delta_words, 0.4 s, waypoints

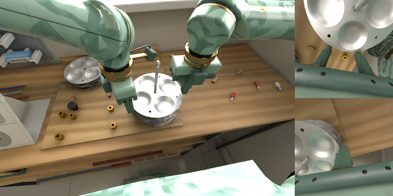R 120 312 236, 1 100 0, 100 -1 8, 0. L -61 314 198, 2 100 1, 33 0 -95, 60. Base. Camera 438, 0 84 55, 100 0 0

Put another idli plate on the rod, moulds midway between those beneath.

R right 3 down 5 near 1 tipleft 1 open 1 L left 2 down 4 away 1 tipaway 1 tipright 1 open 5
